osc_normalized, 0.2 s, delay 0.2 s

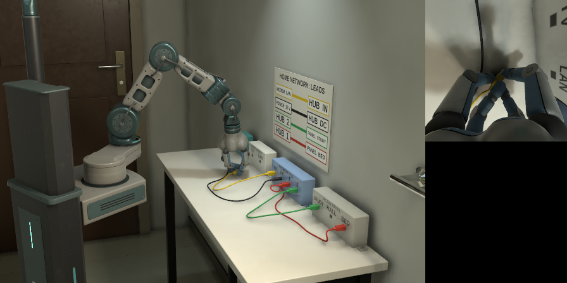R 512 -193 19, 13 -1 -99, -2 -100 0, 11, tips 0 -17 158, 32 0 157, 0 13 158, 12 0 137. Base. Camera -940 -1350 666, 72 63 -28, 66 -75 0

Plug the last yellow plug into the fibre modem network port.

[0.004, -0.003, 0.027, -0.007, -0.121, -0.022, 1.00, 0.000, 0.039, 0.000, 0.000, 0.000, 0.000, 0.000, 0.000, 0.000, 0.000, 0.000, 0.000, 0.000, 0.000, 0.000]
